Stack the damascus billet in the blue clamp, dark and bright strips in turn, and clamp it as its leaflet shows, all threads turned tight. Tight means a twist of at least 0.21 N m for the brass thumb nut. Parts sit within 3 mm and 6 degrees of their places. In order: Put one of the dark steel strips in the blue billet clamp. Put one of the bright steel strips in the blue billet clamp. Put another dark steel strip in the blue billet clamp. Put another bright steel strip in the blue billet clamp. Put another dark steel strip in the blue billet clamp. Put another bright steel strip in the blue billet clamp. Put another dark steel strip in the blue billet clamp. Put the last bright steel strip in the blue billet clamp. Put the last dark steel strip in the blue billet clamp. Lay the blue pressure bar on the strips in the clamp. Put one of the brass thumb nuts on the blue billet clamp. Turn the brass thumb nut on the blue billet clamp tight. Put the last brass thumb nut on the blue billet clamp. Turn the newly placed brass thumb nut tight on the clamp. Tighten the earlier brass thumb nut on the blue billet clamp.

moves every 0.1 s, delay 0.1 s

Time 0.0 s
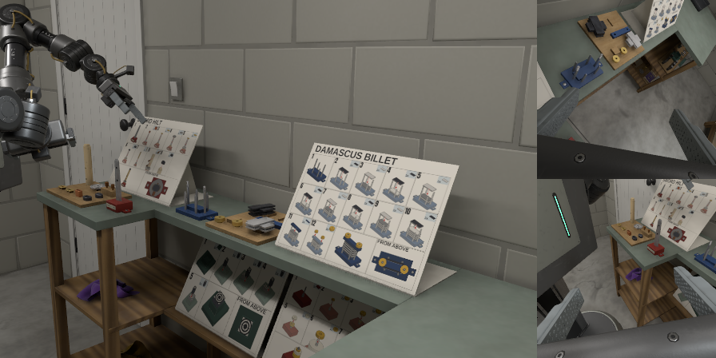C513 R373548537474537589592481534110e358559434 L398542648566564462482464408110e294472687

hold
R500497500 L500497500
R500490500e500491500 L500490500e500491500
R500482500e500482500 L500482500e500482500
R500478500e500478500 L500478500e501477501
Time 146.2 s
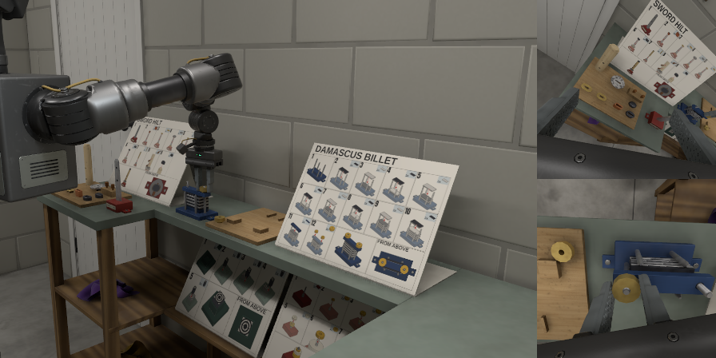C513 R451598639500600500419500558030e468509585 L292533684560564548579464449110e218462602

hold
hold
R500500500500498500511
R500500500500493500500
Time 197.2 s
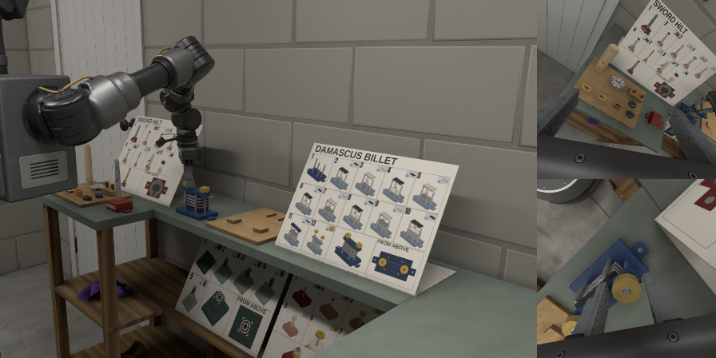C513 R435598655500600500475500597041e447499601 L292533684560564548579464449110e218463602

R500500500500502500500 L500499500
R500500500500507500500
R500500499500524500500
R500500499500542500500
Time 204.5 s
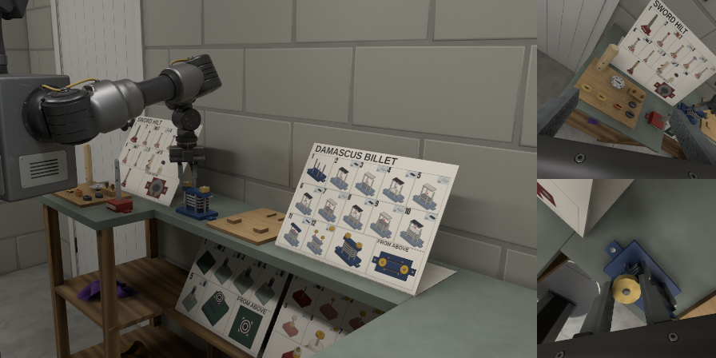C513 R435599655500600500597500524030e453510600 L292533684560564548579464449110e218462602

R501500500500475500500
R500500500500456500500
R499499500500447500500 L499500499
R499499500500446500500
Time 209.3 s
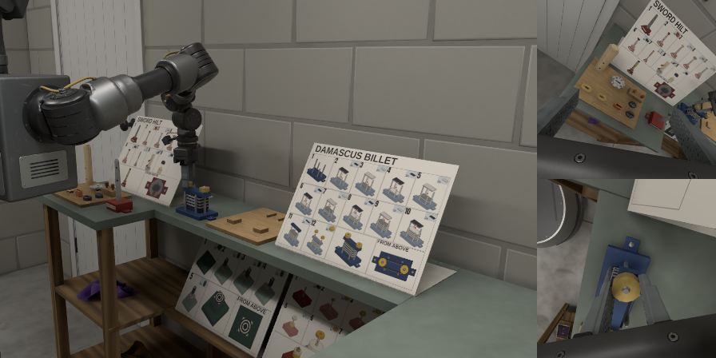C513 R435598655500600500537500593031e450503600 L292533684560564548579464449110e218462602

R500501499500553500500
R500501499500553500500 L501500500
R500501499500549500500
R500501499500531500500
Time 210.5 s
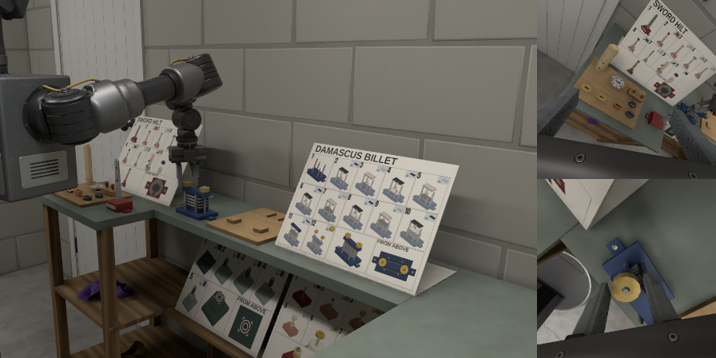C513 R435599655500600500589500547041e453509600 L293533684560564548579464449110e218462602

R499499501500445500500
R500499500500445500500
R500500500500445500500 L500499500
R500500500500445500500
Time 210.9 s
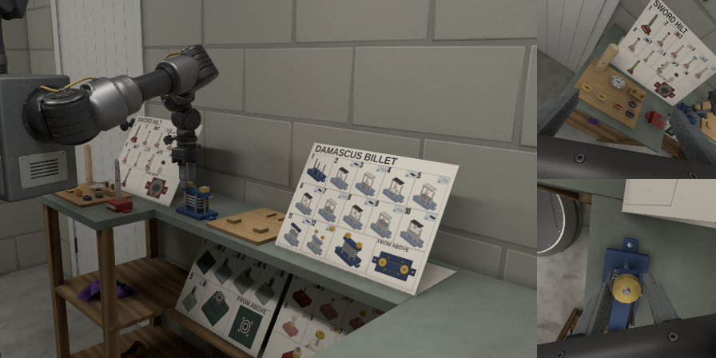C513 R435598655500600500519500598041e450503601 L292533684560564548579464449110e218463602

R500500500500449500500
R500500499500467500500
R500500499500487500500
hold
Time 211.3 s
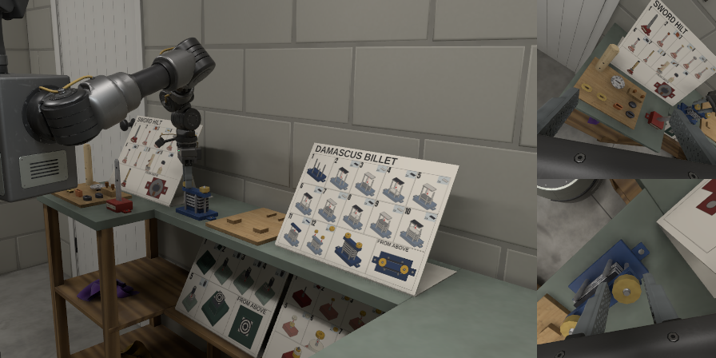C513 R435599655500600500470500595041e448500601 L292533684560564548579464449110e218462602

hold
hold
hold
R500500500500502500460
R500500500500508500500
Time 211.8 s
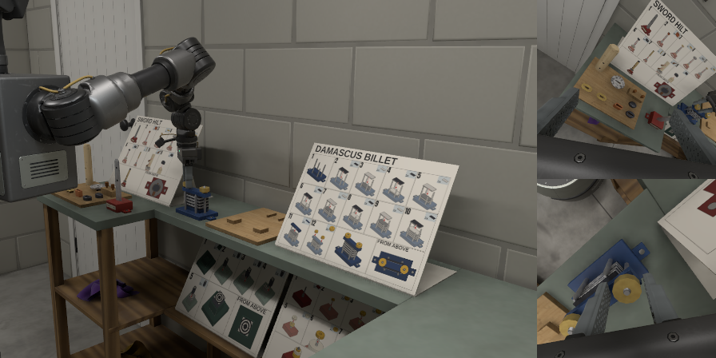C513 R435598655500600500471500596040e448500601 L292533684560564548579464449110e218462602

R500500500500525500500
R501500500500543500500 L501500500
R501500500500554500500e505508499
R501500500500555500500
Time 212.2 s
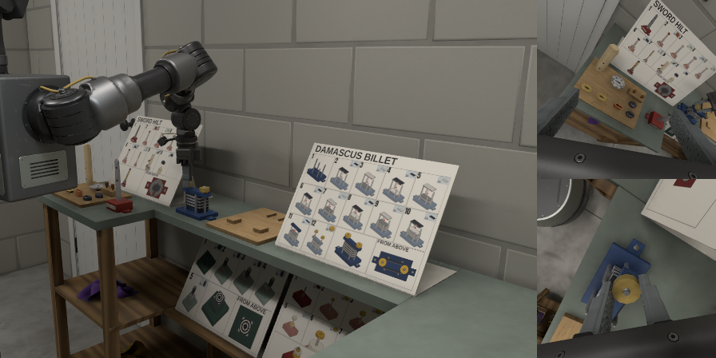C513 R435599655500600500513500599031e449502601 L292533684560564548579464449110e218462602

R501500500500555500500
R501500500500555500500
R501500500500555500500
R501500500500551500500
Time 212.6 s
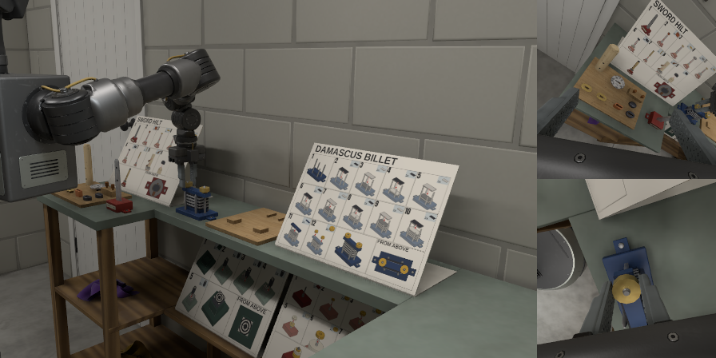C513 R435599655500600500586500551031e452508600 L292533684560564548579464449110e218462602

R501500500500533500500
R501500500500513500500
hold
hold
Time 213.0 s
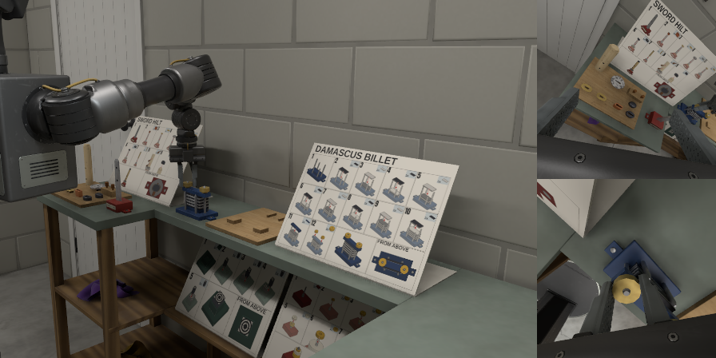C513 R435599655500600500597500524031e453510600 L292533684560564548579464449110e218462602

R501500500500498500511
R501500500500493500500
R501500500500474500500
R500500500500455500500
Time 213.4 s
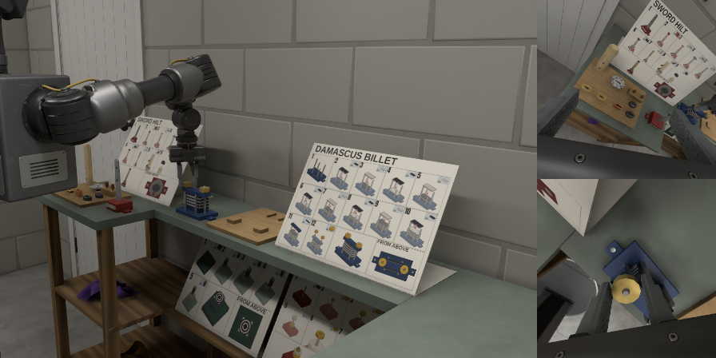C513 R435599656500600500592500539042e453509600 L292533684560564548579464449110e218462602

R499500500500447500500
R499500500500445500500
R500499500500444500500
R500500499500445500500
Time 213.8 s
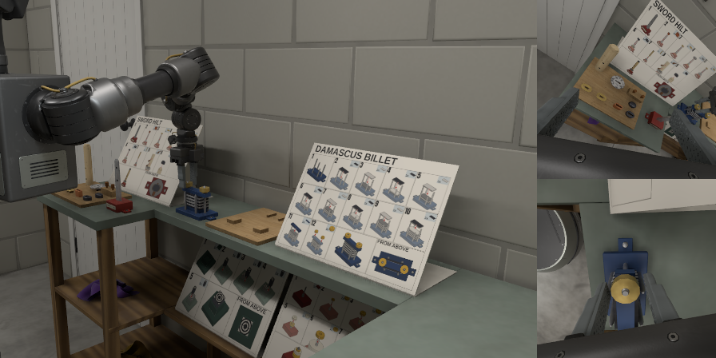C513 R435599656500600500538500593042e450504601 L292533684560564548579464449110e218462602

R501499499500445500500
R500500499500449500500
R500499500500466500500
hold
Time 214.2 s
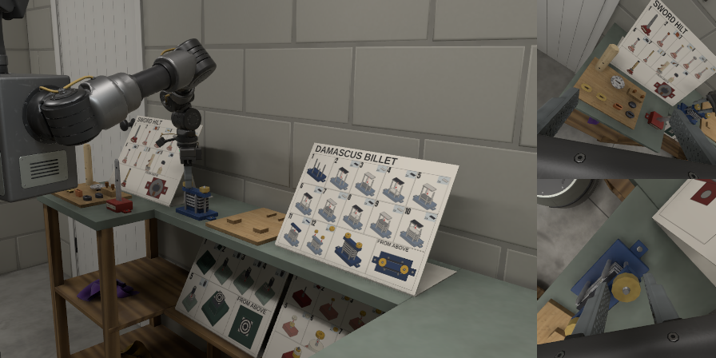C513 R435599655500600500474500596042e448501601 L292533684560564548579464449110e218462602

hold
hold
hold
R500500500500502500460
R501500499500507500500
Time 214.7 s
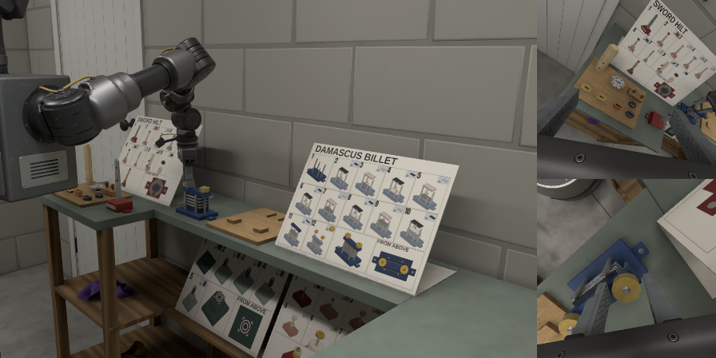C513 R435598655500600500470500595042e448500601 L292533684560564548579464449110e218462602

R501500499500525500500
R500500499500543500500e504506499
R500500499500553500500
R500500499500555501500
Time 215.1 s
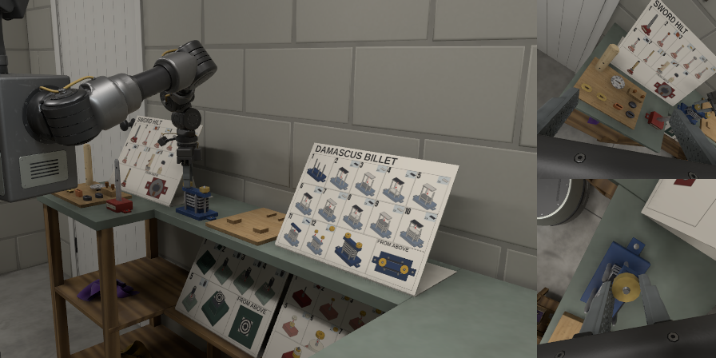C513 R435598655500600500513500599031e449502601 L292533684560564548579464449110e218463602

R500500499500555500500
R500500499500555500500
R500500500500556500500
R500500500500552500500
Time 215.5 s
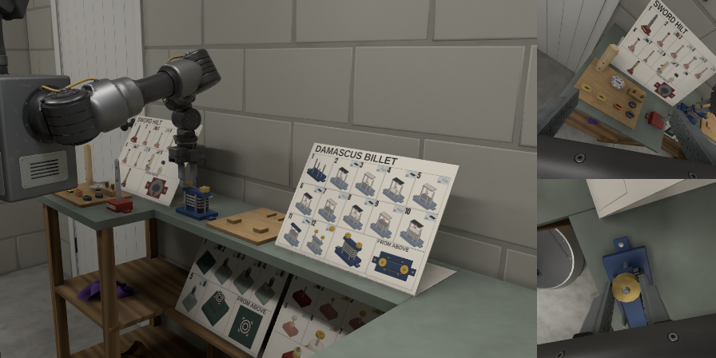C513 R435598655500600500581500559030e452507600 L292533684560564548579464449110e218463602

R500500500500532500500
R501500500500513500500
hold
R500500500
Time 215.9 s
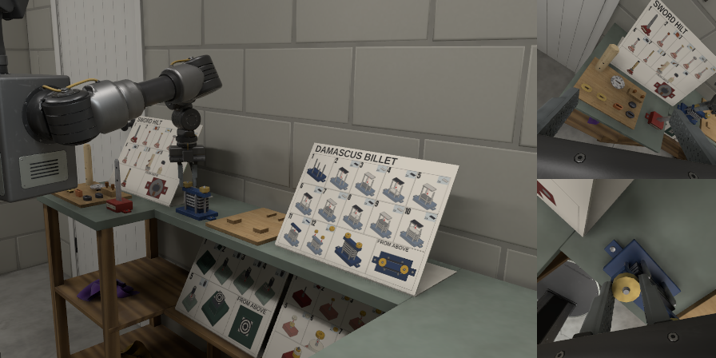C513 R435599655500600500597500524030e453510600 L292533684560564548579464449110e218463602

R500500500500499500511
R500500500500498500500
R501500500500493500500
R500500500500475500500
R500500500500456500500
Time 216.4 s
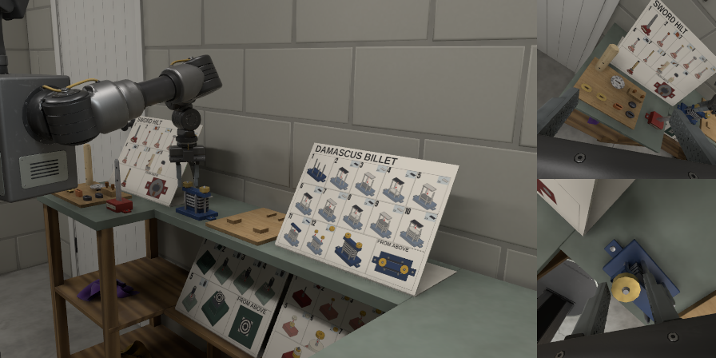C513 R435599655500600500596500528041e453510600 L292533684560564548579464449110e218463602

R500500500500447500500
R500500500500445500500
R500500500500444500500e493485501
R500500500500444500500
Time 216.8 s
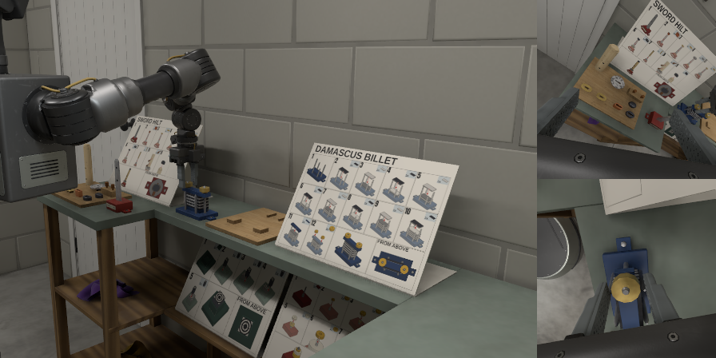C513 R435599655500600500546500589041e451504600 L292533684560564548579464449110e218462602

R500499500500445500500
R500500500500448501500
R500500500500467501500
R500500500500487500500
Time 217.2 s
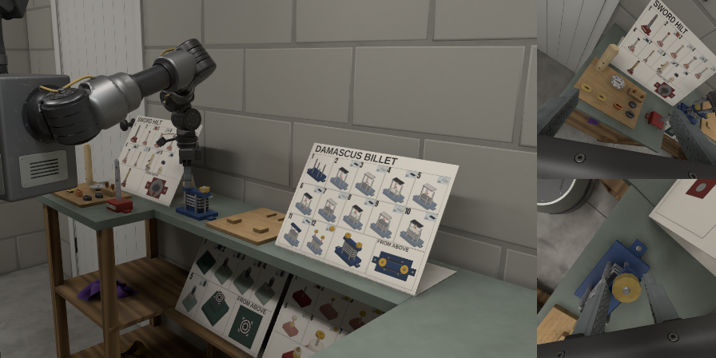C513 R435599655500600500480500598041e448500601 L292533684560564548579464449110e218462602

hold
hold
R501500499500503500460
R500500500500508500500
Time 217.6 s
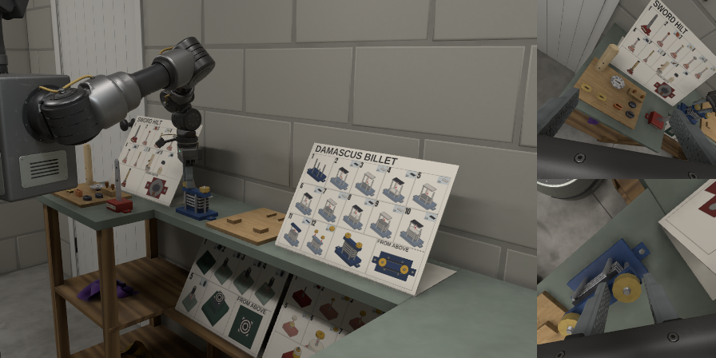C513 R435599655500600500468500595041e448499601 L292533684560564548579464449110e218462602

R500500500500525500500
R500500500500543500500
R501500499500554500500
R501500499500556500500
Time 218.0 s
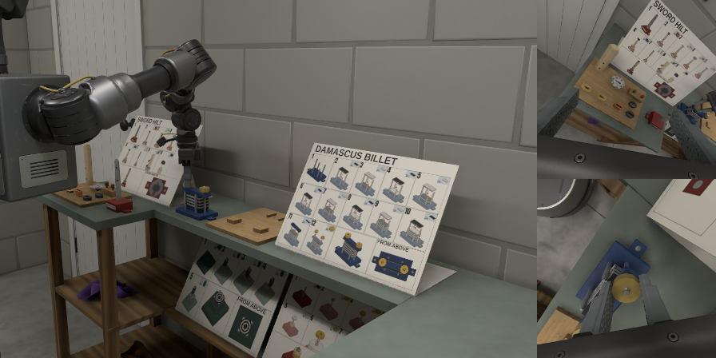C513 R435599655500600500513500599031e450503600 L292533684560564548579464449110e218462602

R501500499500555500500
R501500499500556500500
R501500499500556500500
R501500499500552500500
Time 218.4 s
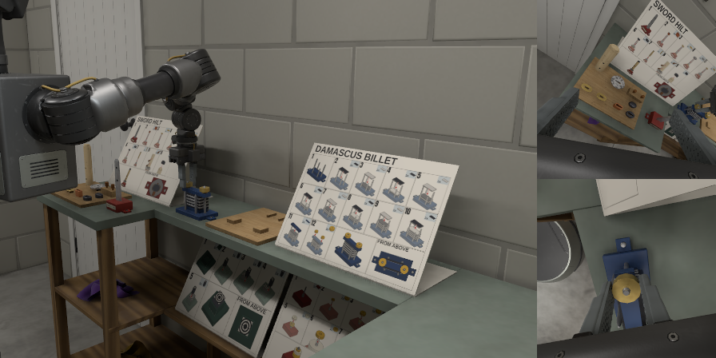C513 R435599655500600500574500567031e452507600 L292533684560564548579464449110e218462602

R501500499500534500500
hold
hold
hold
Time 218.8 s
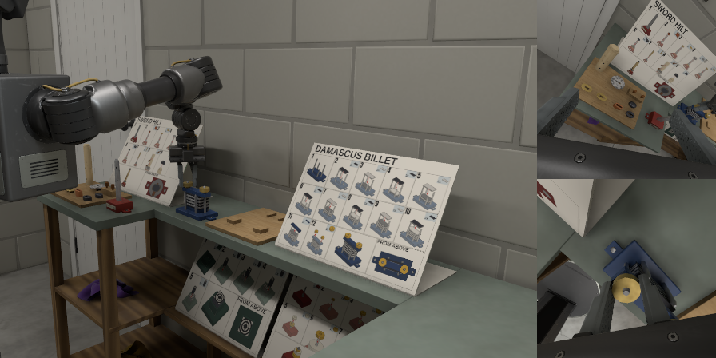C513 R435599655500600500597500524031e454511600 L292533684560564548579464449110e218462602

R501500499500498500510
R501500499500493500500
R501500499500474500500
R500500500500454500500e494487501
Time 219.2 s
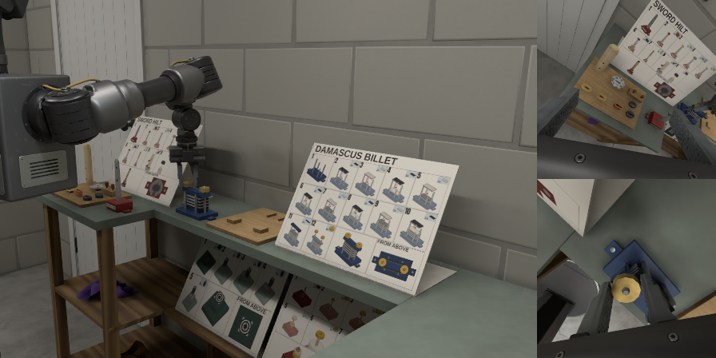C513 R435599655500600500595500531041e453510600 L292533684560564548579464449110e218462602

R499499501500445500500
R498499501500444500500 L499500500
R499499501500444500500
R500500500500443500500
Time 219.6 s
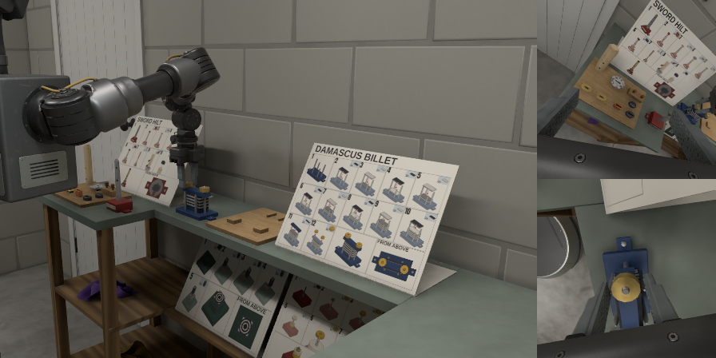C513 R435599655500600500554500584041e451505600 L292533684560564548579464449110e218463602

R501500499500444500500
R500500499500448500500
R500500500500466500500
hold
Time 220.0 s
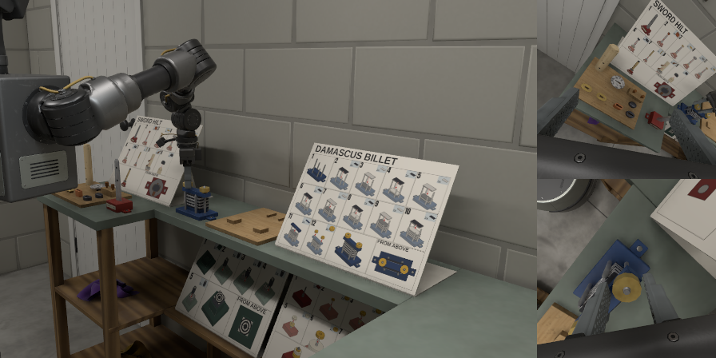C513 R435599655500600500471500596041e448500601 L292533684560564548579464449110e218463602

hold
hold
hold
R500499499500502500460
R500499499500507500500
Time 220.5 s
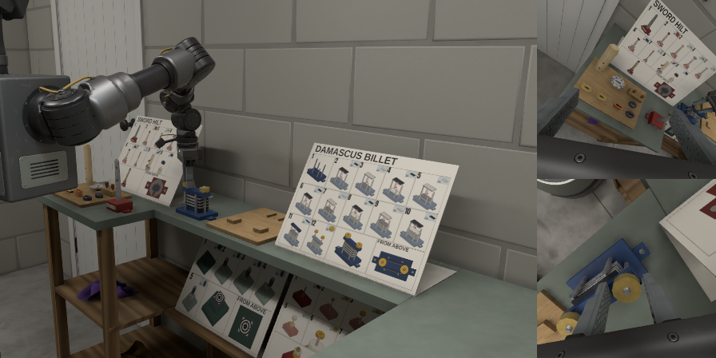C513 R435599655500600500466500594041e448500601 L292533684560564548579464449110e218463602

R500500500500526500500
R501501499499545500500
R501501499500555501500
R501501499500556500500
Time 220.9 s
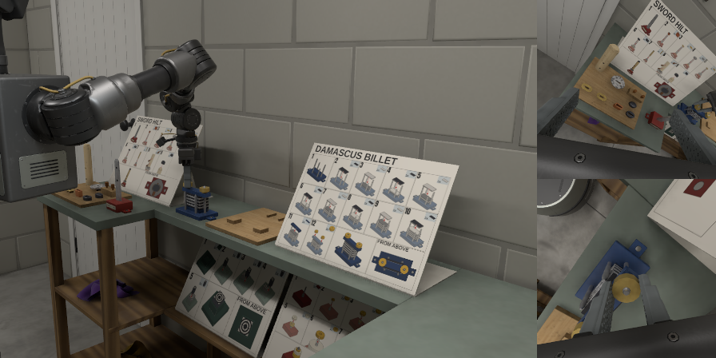C513 R435599655500600500511500599031e450503600 L292533684560564548579464449110e218463602

R501501499500557500500
R501501499500556500500
R500501499500556500500
R500501499500553500500
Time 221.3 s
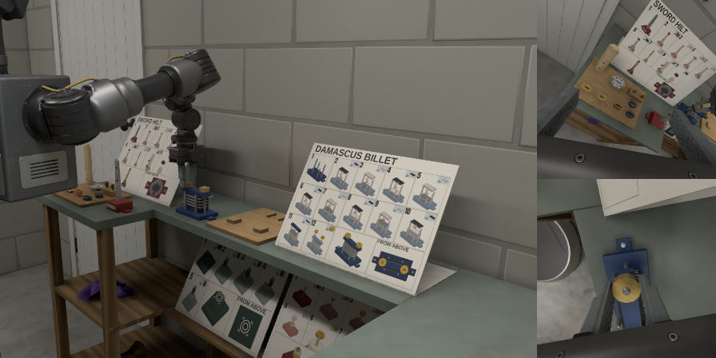C513 R435599655500600500573500568030e452507600 L292533684560564548579464449110e218463602

R501501499500534500500e501505501
R501501499500514500500
hold
hold
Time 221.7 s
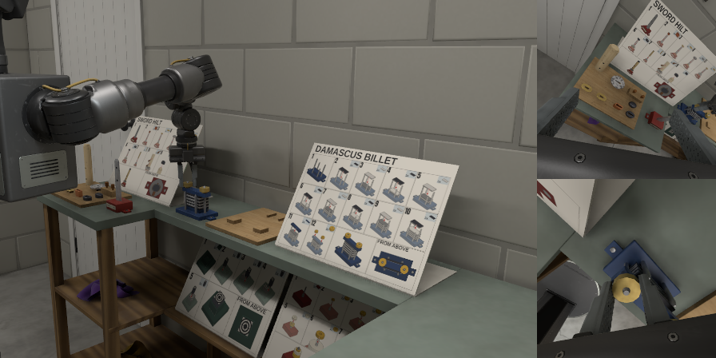C513 R435599655500600500597500524030e453510600 L292533684560564548579464449110e218462602

R501500499500498500511
R501500499500492500500
R501500500500475500500
R500500500500457500500
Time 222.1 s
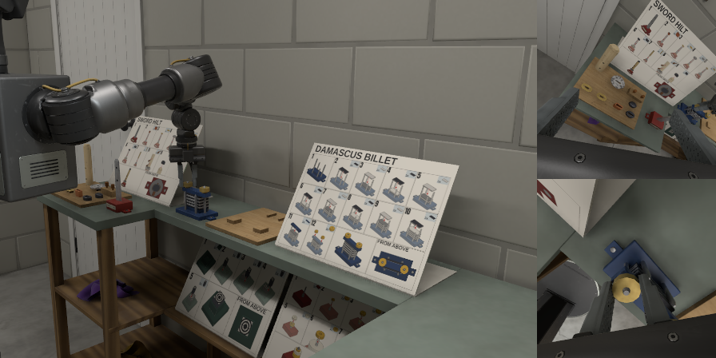C513 R435599655500600500596500527034e453510600 L292533684560564548579464449110e218463602

R499500500500448500500
R499500500500445500500
R500499501500447500500
R500499500499447500500
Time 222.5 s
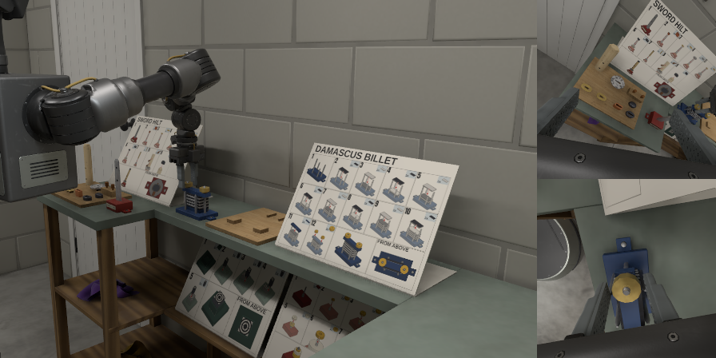C513 R435599655500600500557500582041e451506600 L292533684560564548579464449110e218462602

R500499500500446500500
R500500500500450501500
R500500500500468500500
R500500500500488500500
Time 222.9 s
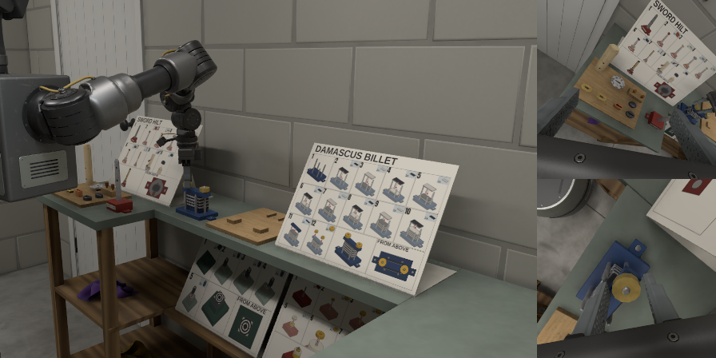C513 R435599655500600500485500599041e449501601 L292533684560564548579464449110e218462602

R500500500500498500500
hold
R500500500500501500460
R500500500500502500500
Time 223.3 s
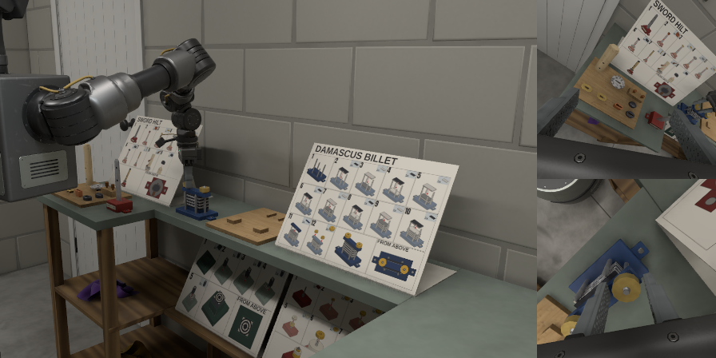C513 R435599655500600500474500596041e448500601 L292533684560564548579464449110e218462602

R500500500500507500500
R500500499500524500500
R500500499500543500500
R500500500500552500500
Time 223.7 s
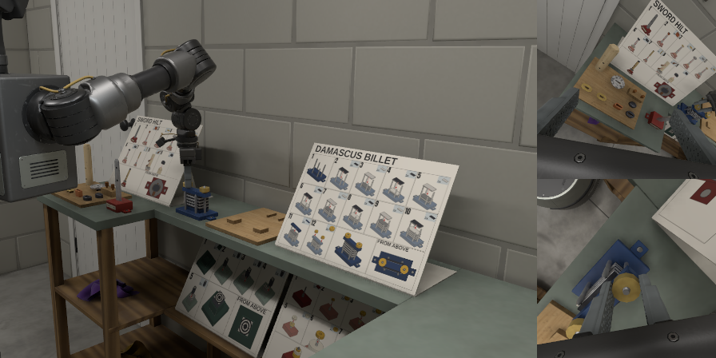C513 R435599655500600500489500599031e449502601 L292533684560564548579464449110e218462602

R500500499500554500500e506509498
R500500499500554500500
R500500499500554500500
R500500499500554500500
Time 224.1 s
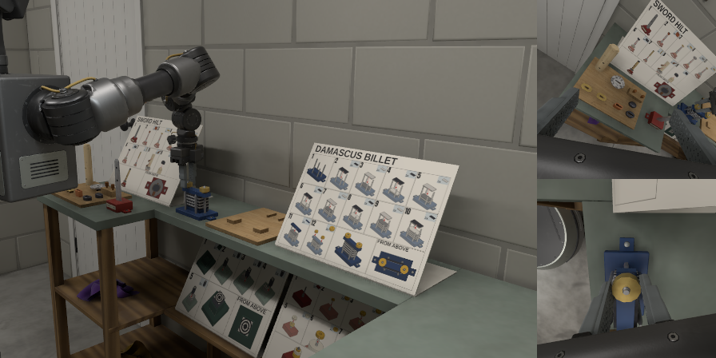C513 R435599655500600500561500580031e451506600 L292533684560564548579464449110e218463602

R500500500500551500500e503508500
R500500500500534500500
hold
hold
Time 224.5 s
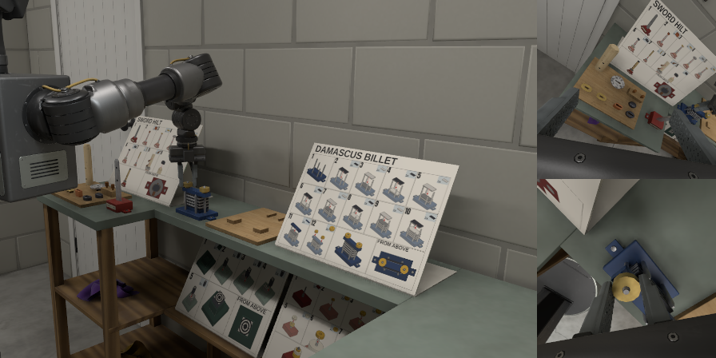C513 R435598655500600500596500527031e453509600 L292533684560564548579464449110e218462602

hold
R500500500500502500510
hold
hold
